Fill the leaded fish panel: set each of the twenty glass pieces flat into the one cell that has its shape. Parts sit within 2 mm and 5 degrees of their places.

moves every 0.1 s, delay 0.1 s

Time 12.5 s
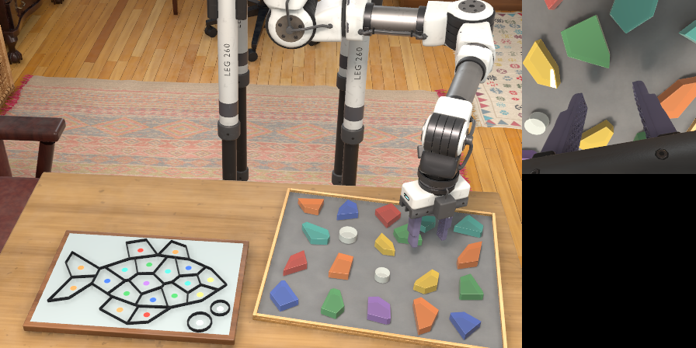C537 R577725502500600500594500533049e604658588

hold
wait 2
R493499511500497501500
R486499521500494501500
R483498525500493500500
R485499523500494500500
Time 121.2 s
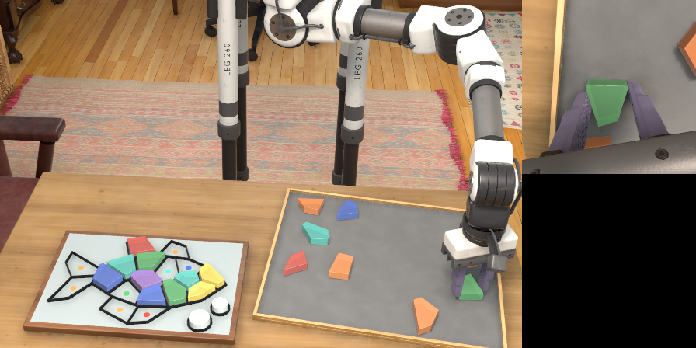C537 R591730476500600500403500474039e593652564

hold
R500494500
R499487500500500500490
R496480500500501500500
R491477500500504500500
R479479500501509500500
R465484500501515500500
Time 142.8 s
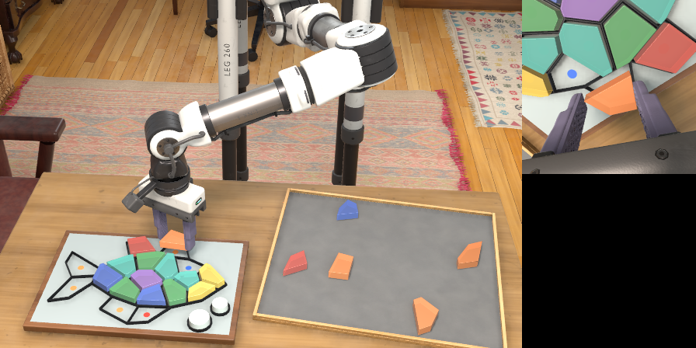C537 R461724499499600500412499548049e544643526

R500508501500500501500
R500509501
R500508500
R500506500
R500504500
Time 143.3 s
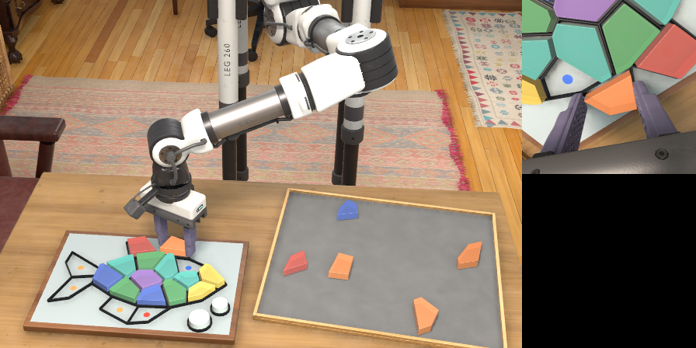C537 R461728499499600500412499548049e544645525

R500503500
hold
hold
R500501500500500500510
R500501500500500500506
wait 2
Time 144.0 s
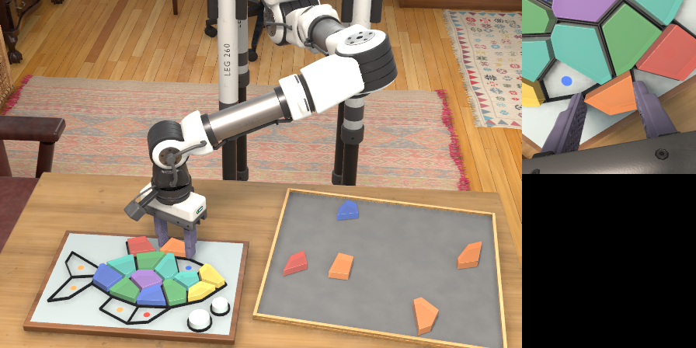C537 R461728499499600500412499548056e544645525

hold
hold
R500496500
R500490500
R502485500
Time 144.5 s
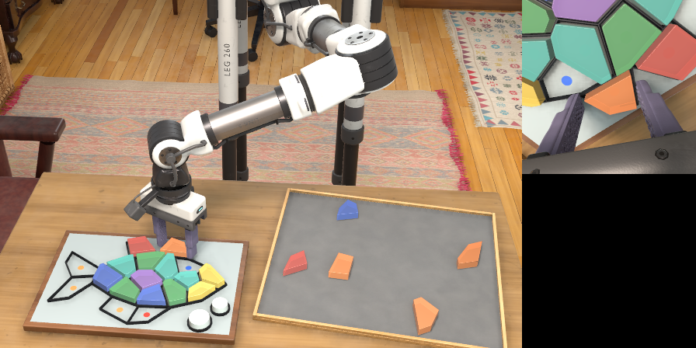C537 R461727499499600500412499548055e544644526

R505482502
R515485506500500500491
R528491511500501500500
R542496515500502500500
R553497519501502500500
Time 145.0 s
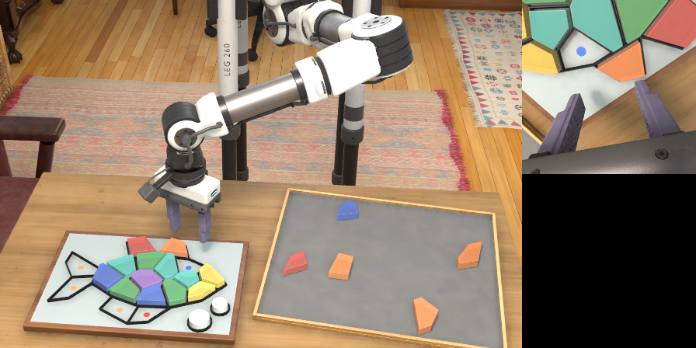C537 R472721504499600500413499549046e555639532

R560497522501502500500
R562498523500503499500
R562500523500503499500
R562501523501503499500
R562503523
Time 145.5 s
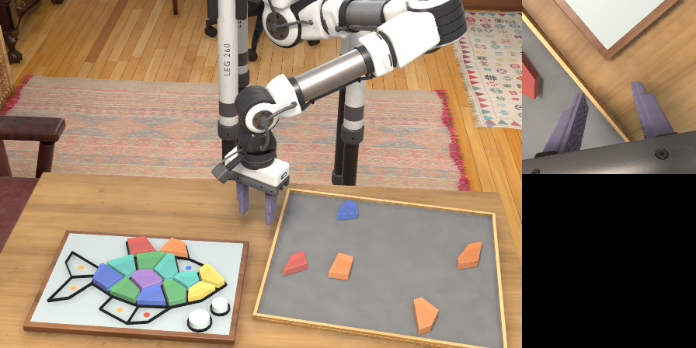C537 R504720516499600500415500553046e581635554

R562504523500502500500
R561505523500503500500
R558506522501503499500
R552507519501502499500
R543507516
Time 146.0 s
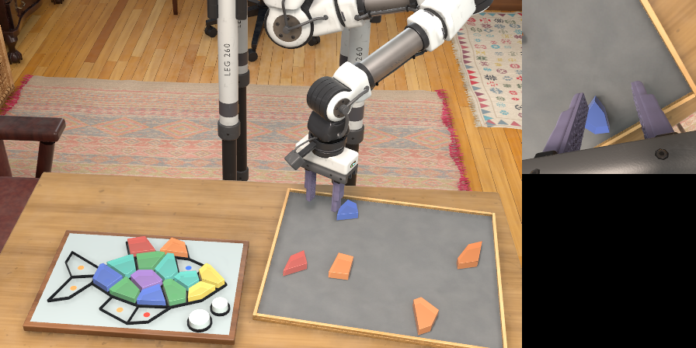C537 R535723528500600500418500557046e598635585

R530506512500501500500
R517504506
R508502502
hold
hold
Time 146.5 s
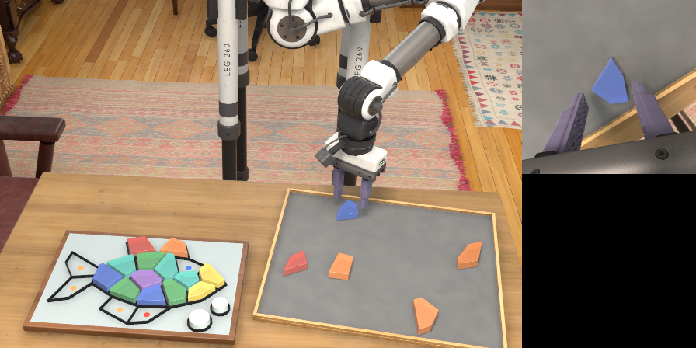C537 R544725531499600500418500558046e600635594

hold
R500503500500500499500
R500506500
R499509500
R500510500501501500500
R500509500
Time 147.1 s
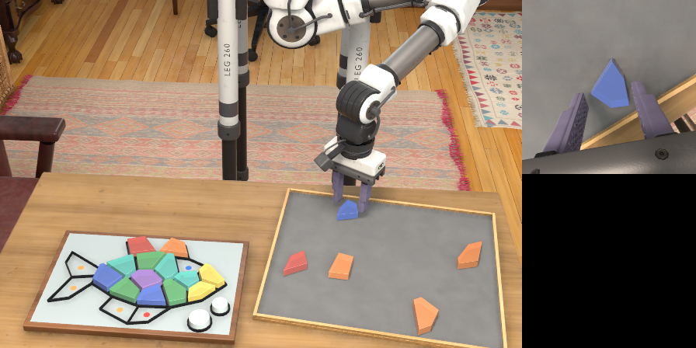C537 R544728531500600500419500558046e600637592

R500507500
R500504500
hold
hold
R500500500500500500483
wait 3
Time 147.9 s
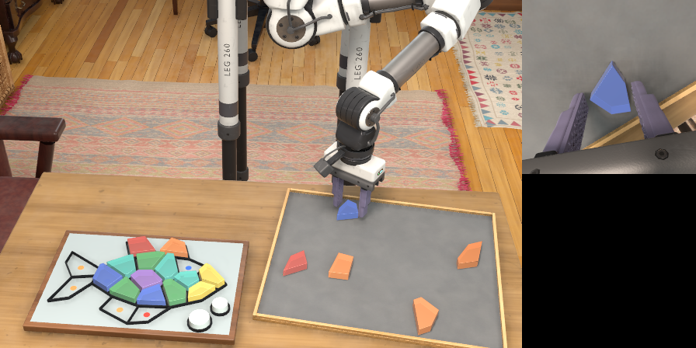C537 R544730531500600501419500558046e601638591

hold
hold
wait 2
R500494500
R499488499e500498503
R497481498499502500500e498495503
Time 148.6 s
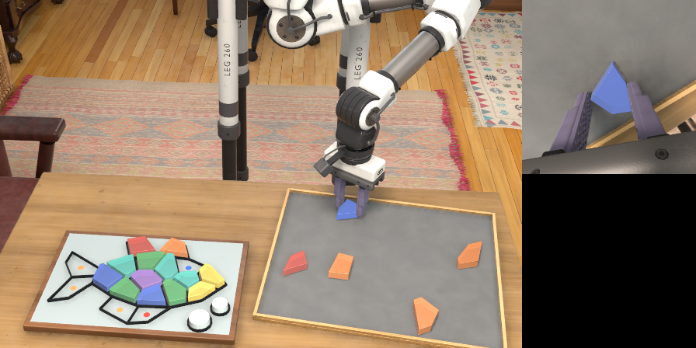C537 R544728531500600501419500559037e601637592

R492477495499504500500e500501500
R480479489500511500500e500511484
R467484483500518501500
R456490476499524500500
R447493472498528500500
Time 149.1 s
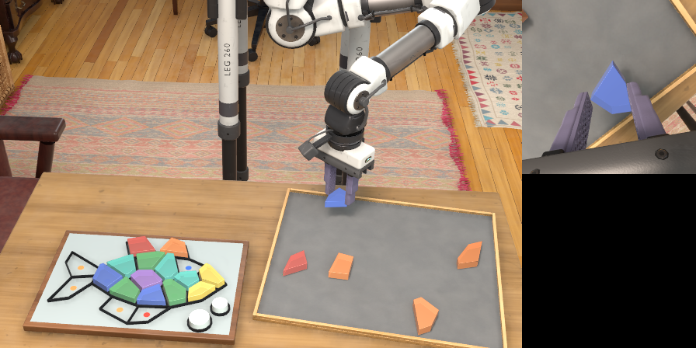C537 R534719525500600500432500573037e598639580

R443496470498531501500
R442499469498532501500
R442501469498532501500
R442502469497531501500
R442504470497531500500
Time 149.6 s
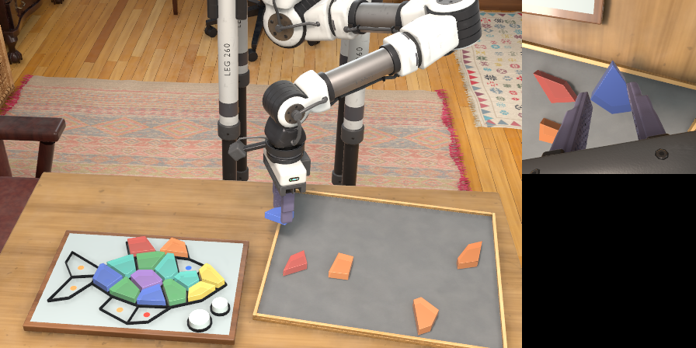C537 R504717509498600497483503598037e581643550

R443505470497531500500
R445507470497531500500
R448508472497529500500
R456507476497524500500
R466506481497519500500
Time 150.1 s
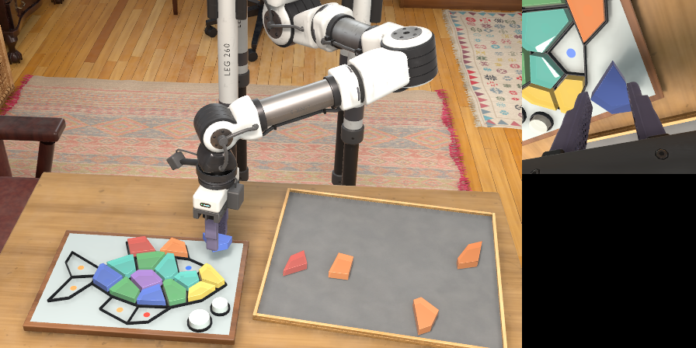C537 R475721493496600494536507593037e557649530

R479504487498512500500
R489502493499506500500
R496501497
hold
R501500500500500500500
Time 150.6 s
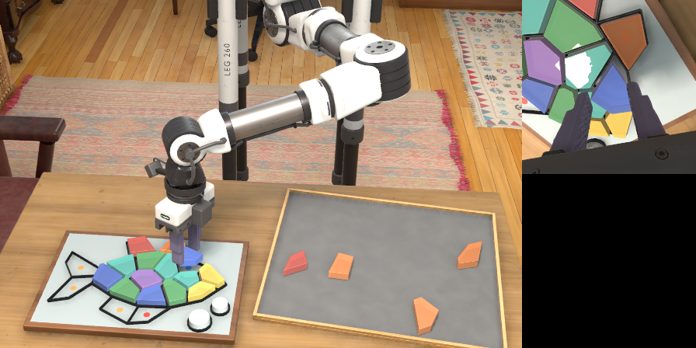C537 R466722489495600493550509586037e551651527

hold
hold
R500503500
R501506500501501499500
R501508500
R500508500
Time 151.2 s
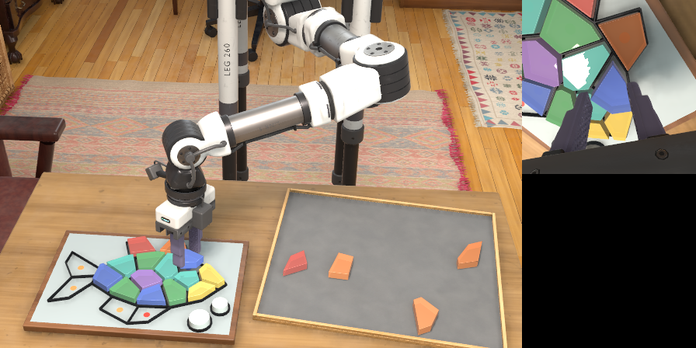C537 R467724489496600494551507586037e551652527

R500508501
R500506501
R500504500
hold
R500501500
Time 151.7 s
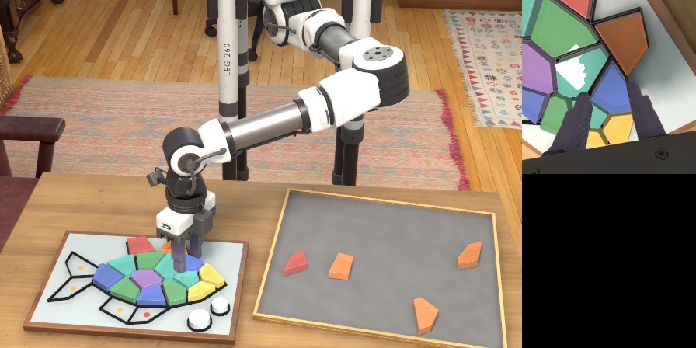C537 R467727489496600494551508585037e551653527

hold
hold
hold
R500501500500500500510
R500501500500500500506
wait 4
R500499500
R500494500
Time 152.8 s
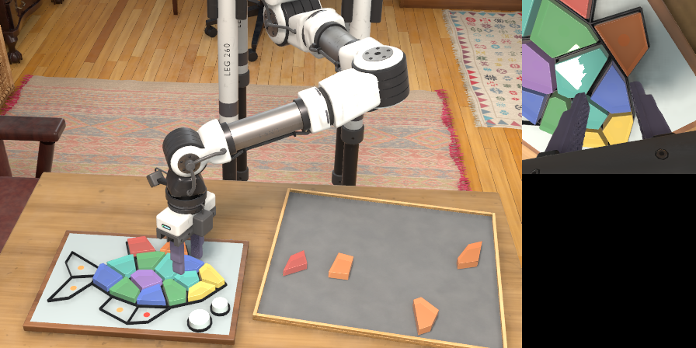C537 R467727489496600494551508585043e551653527

R500488500
R503483500500499500500
R509482500500498500518
R521489500501497500500
R534498501501495500500
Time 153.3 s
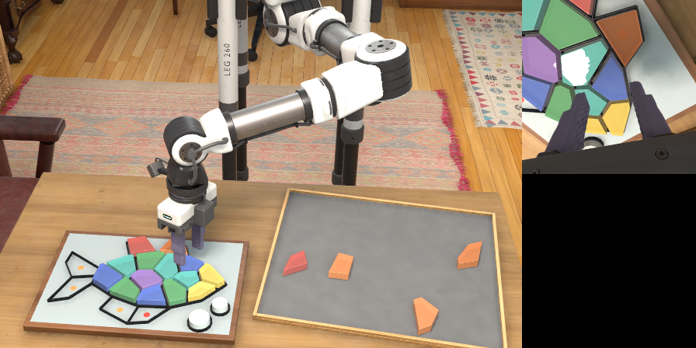C537 R470720489496600494550508586043e554649529

R547500501501493500500
R555498502502491499500
R559499503502491499500
R560502503502491499500e539502530
R561504502502491499500
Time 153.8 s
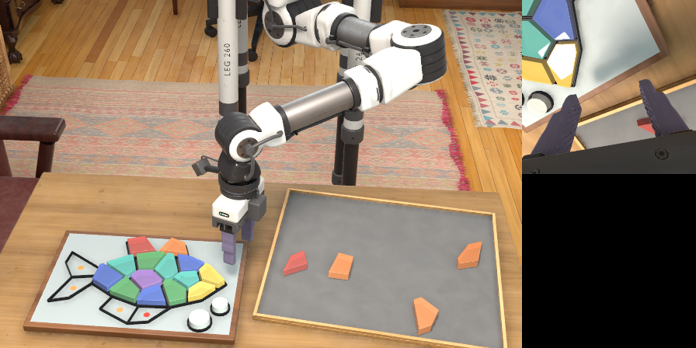C537 R496720490497600496537505593061e575648542

R560505502503490499500
R558506502502491499500
R555507502502491499500
R547507502502493499500
R536506502501494499500
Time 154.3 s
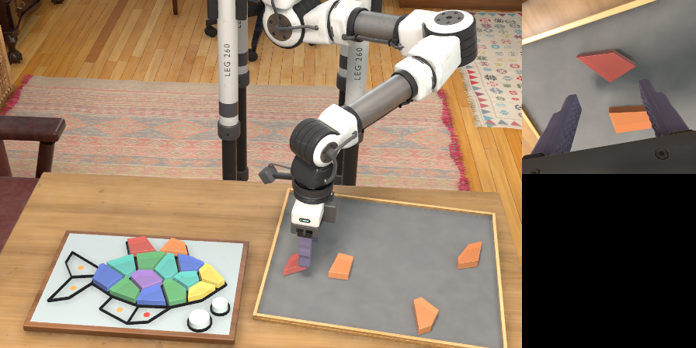C537 R527723492499600499521501598061e589649558

R523504501
R512502500500498499500
R504501500
hold
R500500500
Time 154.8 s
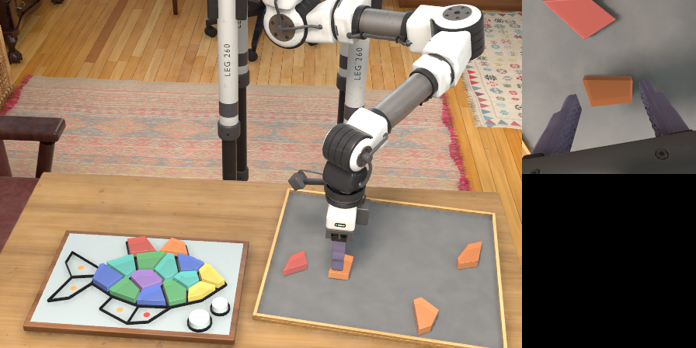C537 R535725492500600500517500599061e591650561

hold
R500501500
R501504500501500500500
R501507500
R501510499
R500512500
R500511500
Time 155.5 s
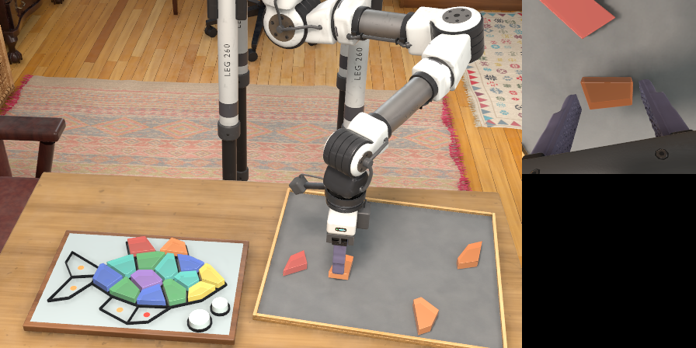C537 R536728492500600501517499599061e591652560

R500508500
R500504500
hold
hold
R500500500500500500483
hold
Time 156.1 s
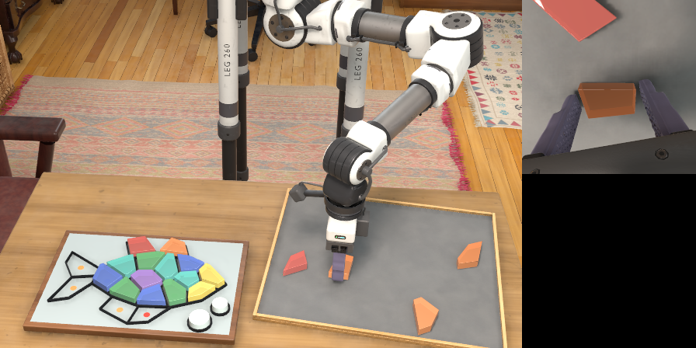C537 R536731492500600500517500599061e591653560

hold
hold
hold
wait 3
R500495500
R499488500
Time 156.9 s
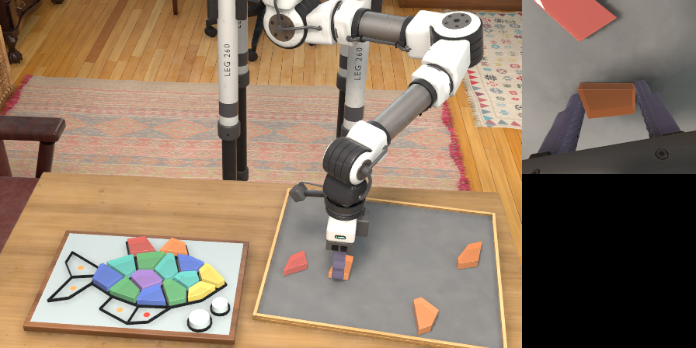C537 R536730492500600500517500599053e591652560

R496481499500499500500
R491477497500496500500
R479479493500491500500
R465484490500485500500
R451490486500480500500
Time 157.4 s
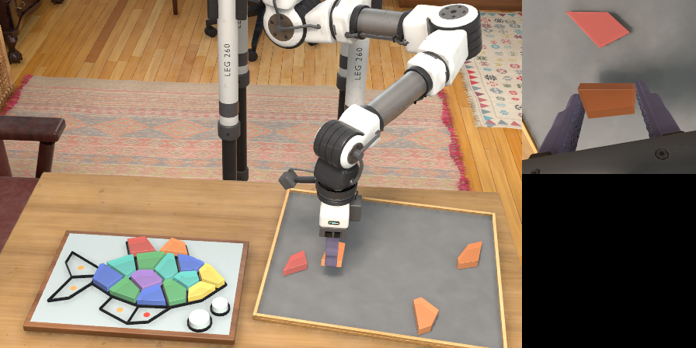C537 R527720490500600501504499600053e586647555

R443493483500477500500
R439496482500475500500
R439499482499474500500
R438500482499474500500
R438500483499474501500
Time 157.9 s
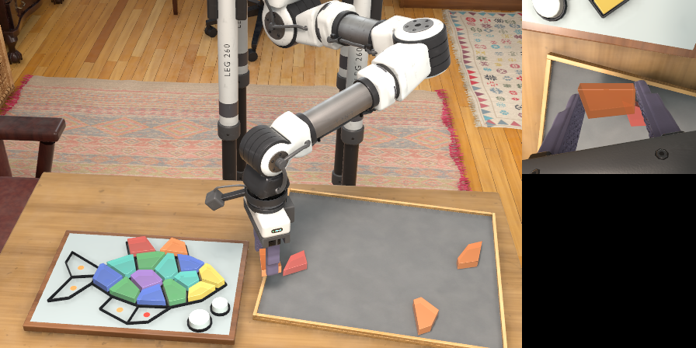C537 R496718480500600501460499592053e564646535

R438501483500474501500
R438502482500474500500
R438503481499474500500
R438505482499474500500
R441506483499474500500
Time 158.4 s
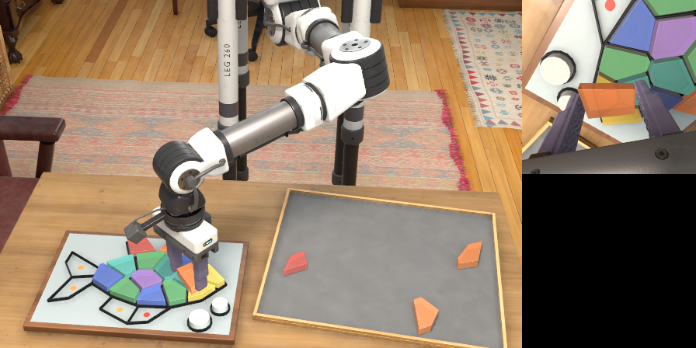C537 R463720470499600502422498563053e535649522

R444507484499476500500
R453507486499480500500
R463506489499485500500
R477504492499490500500
R489502495499495501500
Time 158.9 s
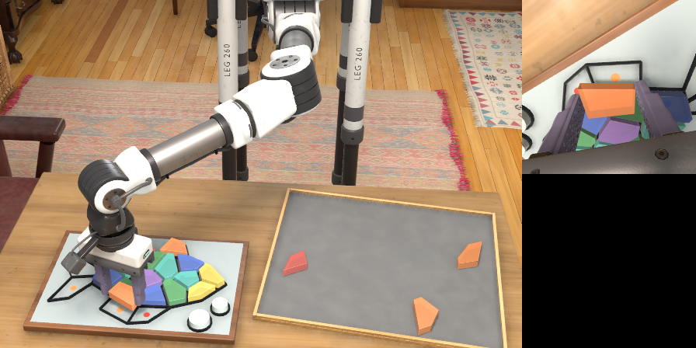C537 R440723464499600501406499534053e509654520

R497501498
R499500500500499500500
R500500500
hold
hold
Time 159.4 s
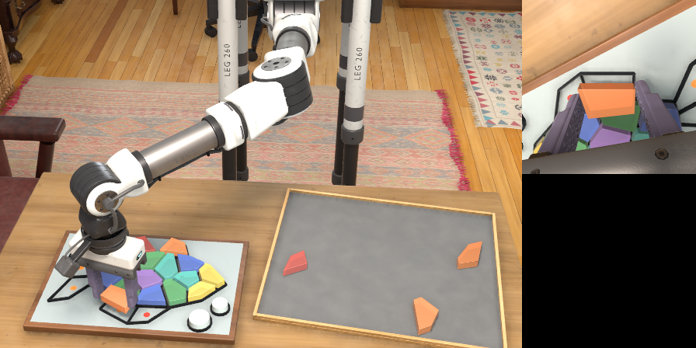C537 R439723463499600501405498532053e508655520

hold
hold
R500500499
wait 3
R500503501
R499506502
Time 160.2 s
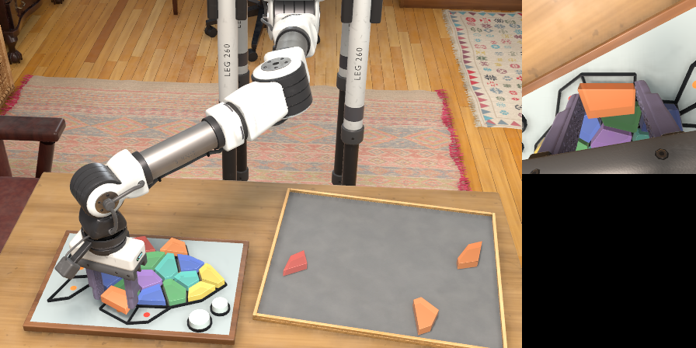C537 R439723463499600501405498532053e508655520

R499509501499500501500
R499509500
R500508500500500500500
R499506501
R500504501
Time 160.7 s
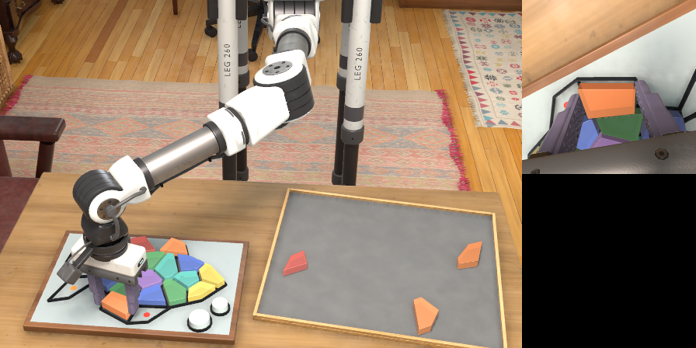C537 R439728463498600501405498532053e508657520

R500502500
hold
hold
R500501500500500500510
R500501500500500500505
hold
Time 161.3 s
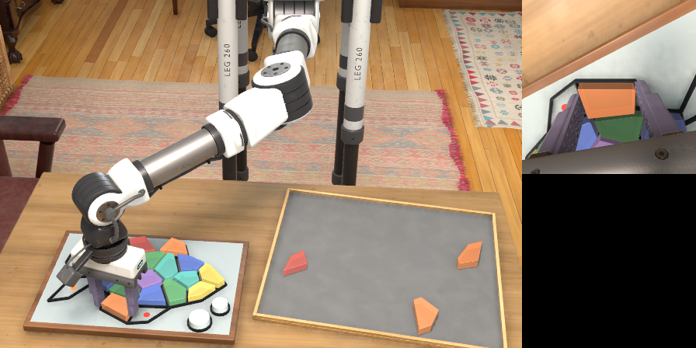C537 R439728463498600501405498532055e508657520

hold
R500497500
R500490500
R502484500
R506481500
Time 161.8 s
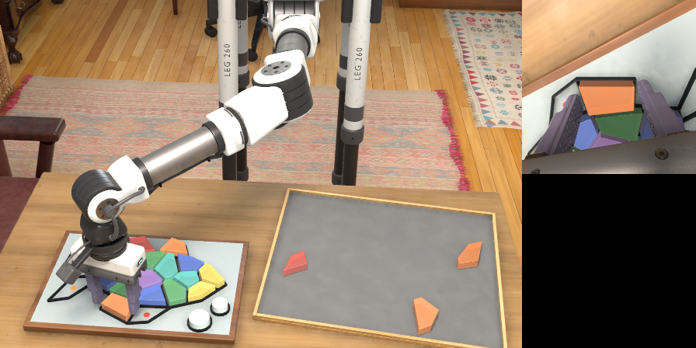C537 R439725463498600500405498532058e509655520

R516485500500499500490
R530492499500498500500
R545496498500497500500
R557496499500496500500
R564497500501495500500
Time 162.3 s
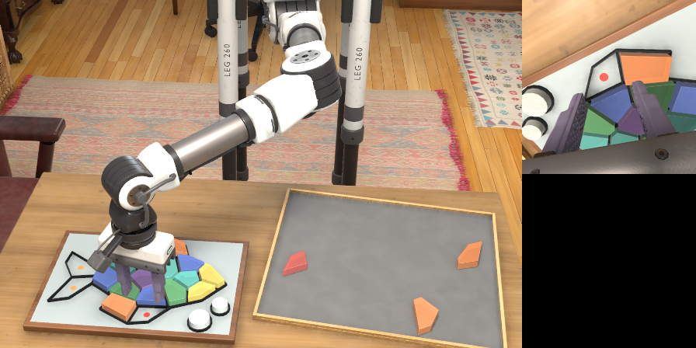C537 R457720463498600500404499528048e526650521

R566498499501495500500
R566500499501496500500
R566500499500496499500
R567500499500496499500
R567500499501495499500
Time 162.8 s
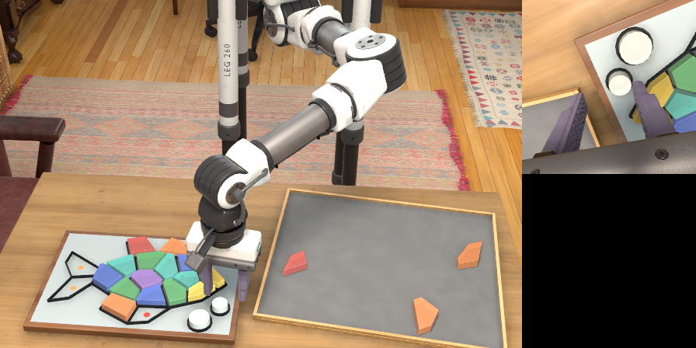C537 R492720463499600500402499520048e553647529

R566501500501495500500
R566500499500495500500
R566500499500496499500
R566501499500496499500
R566503499501495499500
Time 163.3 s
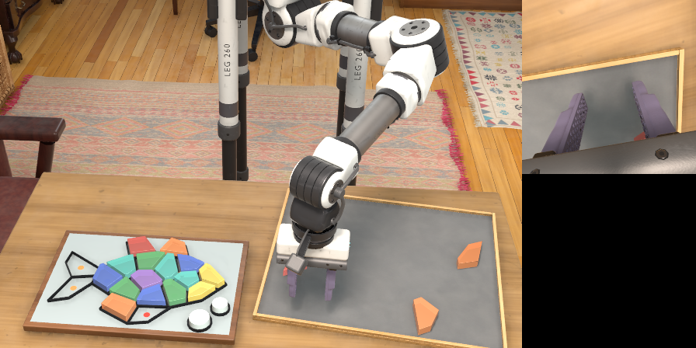C537 R527720463499600500401499512048e571646540

R567505499501495500500
R565506499500496500500
R563507500500496499500
R555506500500496499500
R545506500500497499500
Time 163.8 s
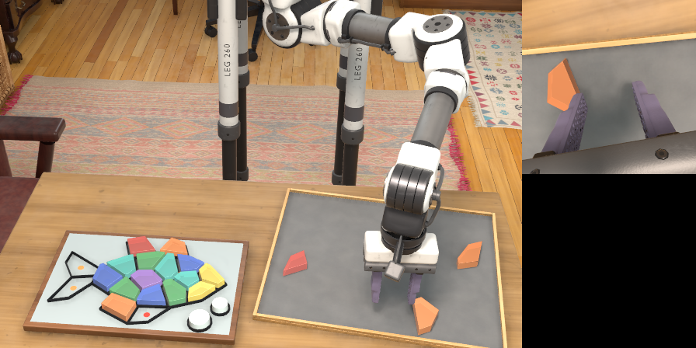C537 R561723463500600500400500504048e582649549

R532505500500498500500
R519504499
R509502499500499499500
hold
hold
